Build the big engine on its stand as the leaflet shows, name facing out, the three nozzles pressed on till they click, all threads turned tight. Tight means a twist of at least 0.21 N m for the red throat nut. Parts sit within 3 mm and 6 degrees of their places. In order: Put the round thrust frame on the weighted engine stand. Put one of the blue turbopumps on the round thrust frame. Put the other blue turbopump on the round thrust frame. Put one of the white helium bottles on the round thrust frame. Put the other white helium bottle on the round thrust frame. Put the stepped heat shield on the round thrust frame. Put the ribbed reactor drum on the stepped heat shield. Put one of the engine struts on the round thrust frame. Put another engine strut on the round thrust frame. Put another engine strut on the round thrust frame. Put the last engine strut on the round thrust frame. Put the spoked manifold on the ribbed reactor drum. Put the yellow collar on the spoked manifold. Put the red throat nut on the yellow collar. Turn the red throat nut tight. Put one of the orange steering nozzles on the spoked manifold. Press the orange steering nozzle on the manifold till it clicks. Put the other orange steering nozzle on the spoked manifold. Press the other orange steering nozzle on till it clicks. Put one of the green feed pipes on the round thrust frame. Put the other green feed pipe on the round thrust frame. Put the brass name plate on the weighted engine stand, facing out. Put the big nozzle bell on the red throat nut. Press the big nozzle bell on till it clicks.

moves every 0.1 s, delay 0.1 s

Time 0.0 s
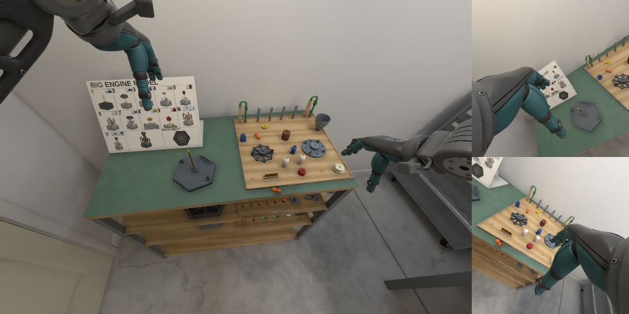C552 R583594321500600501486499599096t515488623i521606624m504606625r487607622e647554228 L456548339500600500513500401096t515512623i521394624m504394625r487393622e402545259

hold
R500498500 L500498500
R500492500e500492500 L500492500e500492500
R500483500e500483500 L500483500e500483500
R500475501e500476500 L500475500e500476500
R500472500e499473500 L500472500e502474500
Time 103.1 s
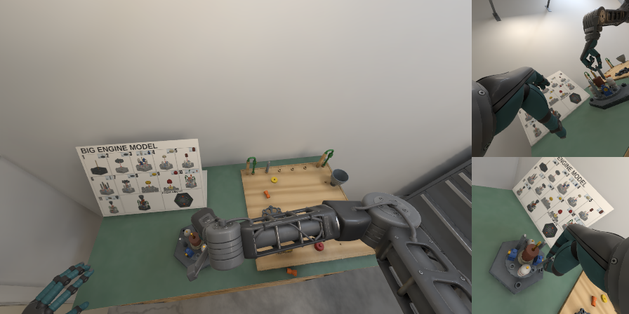C552 R478645289500600500440500580002t515532624i516555625m507545563r490543555e583600283 L403643252533565569472576442096t515512623i521394624m504394625r487393622e387579134

R501508500
R500503500
hold
R500500500
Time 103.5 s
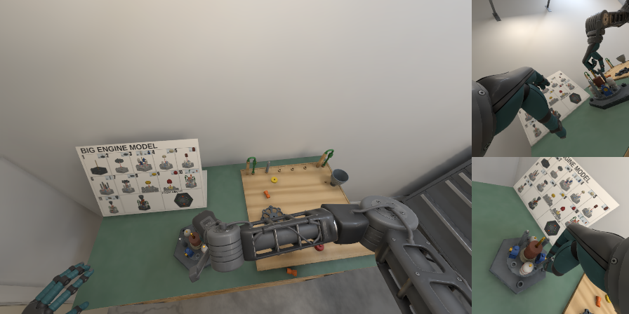C552 R478650289500600500440500580002t515532624i516555625m507545563r490543555e584602282 L403643252533564569472576442096t515512623i521394624m504394625r487393622e387579134

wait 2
R499501501499500499500
R498503502498500499500
R498505503498500499500
R499508502498500499500
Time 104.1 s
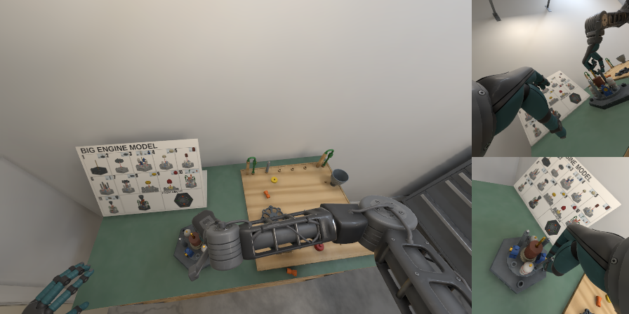C552 R477651289501600499440501580002t515532624i516555625m507545563r490543555e583602282 L403643252533564569472576442096t515512623i521394624m504394625r487393622e387579134

R500509501
R500509500t500511497i501491497
R500507500
R500505500
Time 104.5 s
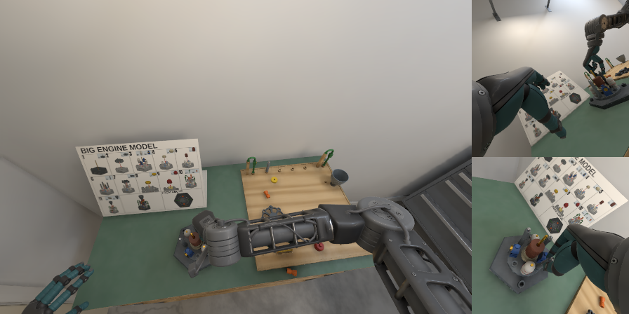C552 R477653290502600497440503580002t515532624i516555625m507545563r490543555e583603281 L403643252533564569472576442096t515512623i521394624m504394625r487393622e387579134

hold
R500501500
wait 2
R500499500t501505499i501495499
R500498501t500501500i500499500
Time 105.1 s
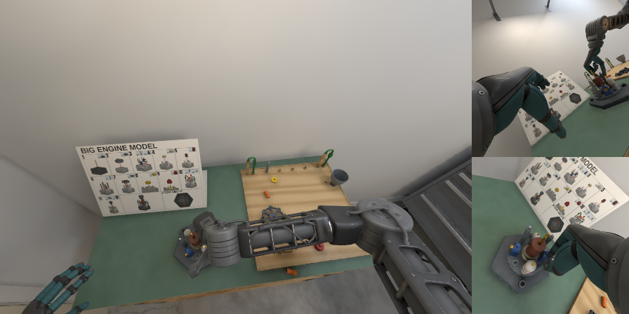C552 R477655290502600497440503580002t515533624i516556625m507545563r490543555e583604281 L403643252533564569472576442096t515512623i521394624m504394625r487393622e387579134

Rt500498500i500502500
R500498500t500496500i500504500
R500496500t500489500i499513499m500500502r500499503
R500491501t500485500i499517499m500497504r500498506
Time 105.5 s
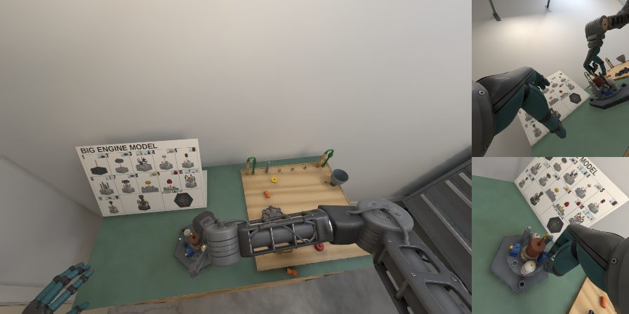C552 R477655290502600497440503580005t514531624i516558626m507545563r490543555e583604281 L403643252533564569472576442096t515512623i521394624m504394625r487393622e387579134

R503482505500501500500t500491500i499513500m500499507r500497506
R508476510m500500506r500499506e508485504
R517478521500503500500m499501506r500500504
R525484531500504500500m499500505r500500503
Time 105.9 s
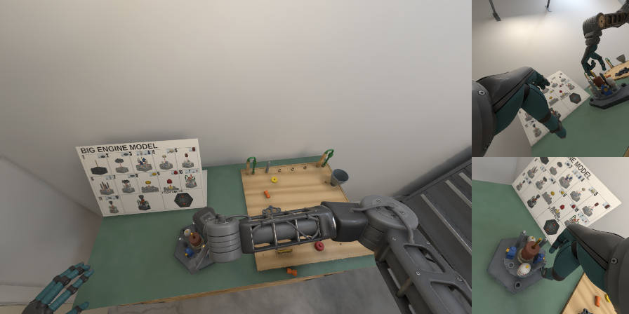C552 R478648292501600497441503581025t514518624i515575625m507543569r490540562e584601282 L403643252533565569472576442096t515512623i521394624m504394625r487393622e387579134

R531491539500505500500r500500502
R534494542501505500500t501500500
R535496543501505500500
R535496543501506500500e525489493
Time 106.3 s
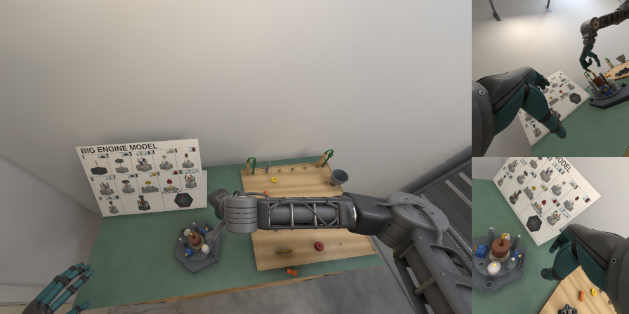C552 R489644306501600498446502584025t515518624i515575626m506543574r490540566e594596281 L403643252533564569472576442096t515512623i521394624m504394625r487393622e387579134

R535496544501506501500e522489493
R535496544501505501500
R535497544500505500500
R534496543500505500500
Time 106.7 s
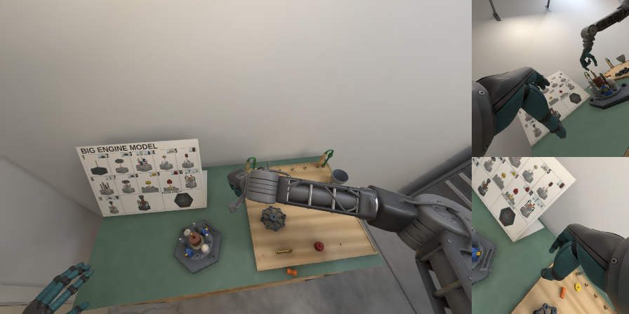C552 R504642324500600499453501588025t515518624i515575626m506543574r490540566e604593278 L403643252533564569472576442096t515512623i521394624m504394625r487393622e387580134

R534495544501506500500
R535496544501506500500
R534497543501506500500e507492498
R534498543501505500500
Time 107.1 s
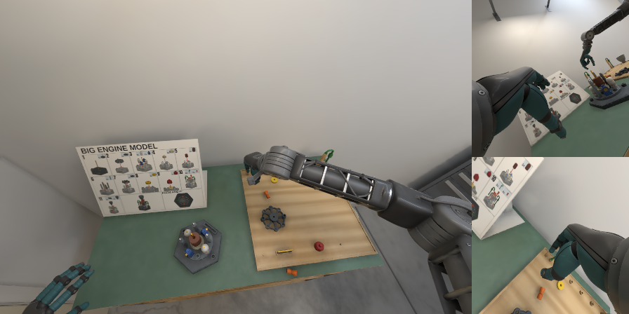C552 R516641339500600499459501591025t515518624i515575626m506543574r490540566e608591276 L403643252533564569472576442096t515512623i521394624m504394625r487393622e387580134

R533504542501505500500
R531511540501505500500
R527522534501504500500
R523527529501504500500
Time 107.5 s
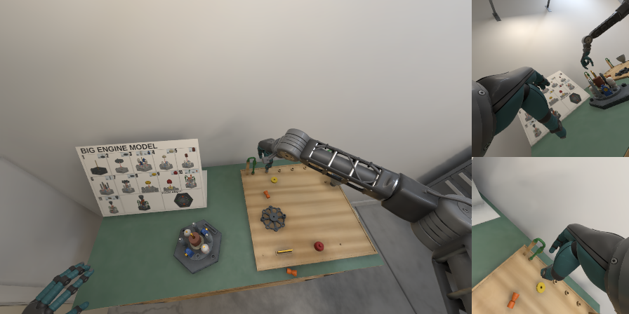C552 R531642358500600500466500594025t515518624i515575626m506543574r490540566e608589276 L403643252533564569472576442096t515512623i521394624m504394625r487393622e387579134

R516524520
R509516512
R504508505
R502504501500501500500
